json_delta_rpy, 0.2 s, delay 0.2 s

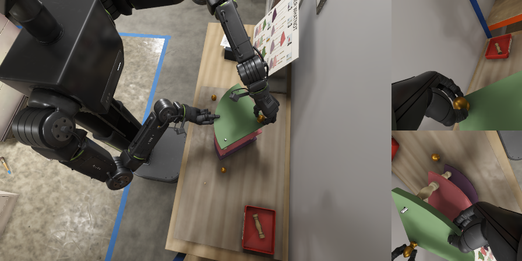R 461 -5 235, 97 25 3, 1 9 -100, 7, tips 13 31 104, 19 50 105, 5 52 105, -9 36 47, -18 35 43. L 617 1 266, -1 1 -100, -83 56 2, 19, tips 13 -23 104, 20 -55 105, 5 -56 105, -8 -34 50, -17 -33 45. Base. Camera 491 -308 941, -14 32 -94, 98 17 -8

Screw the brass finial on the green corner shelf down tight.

{"right": {"grip": 0.00}, "left": {"position": {"x": -0.5, "y": 0.2, "z": 0.3}, "rotation": {"roll": -0.6, "pitch": 0.0, "yaw": -12.3}, "grip": 0.06}}
